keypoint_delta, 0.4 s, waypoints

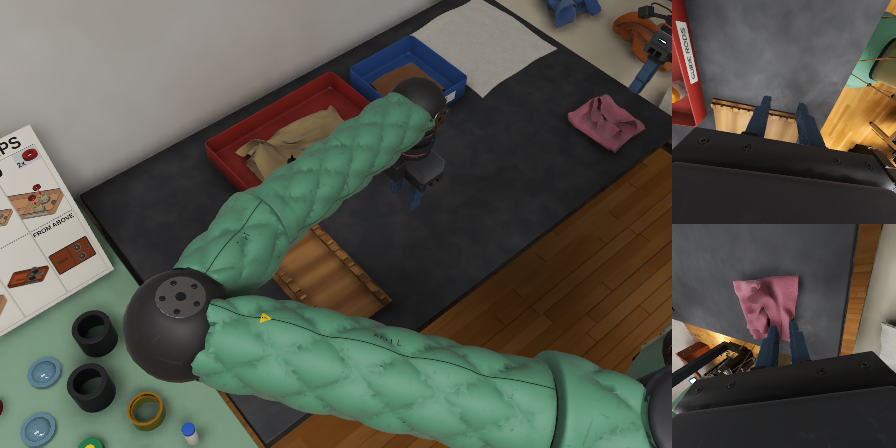R 646 1027 1113, -42 85 -33, 61 53 59, 16. L 119 938 749, 0 100 0, 62 0 -78, 36. Base. Camera 1091, 0 81 59, 100 0 0

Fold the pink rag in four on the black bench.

R494497496491490482521517522 L500500500 B500500500
